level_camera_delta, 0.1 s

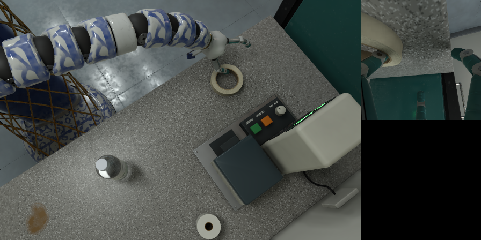R 177 897 464, 64 76 12, 21 -33 92, 114, tips 0 -65 147, 56 33 147, -56 33 147. Camera 939, 0 97 24, 100 0 0

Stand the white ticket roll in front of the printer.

R498489494500500499501t500500500i501500500m500500500
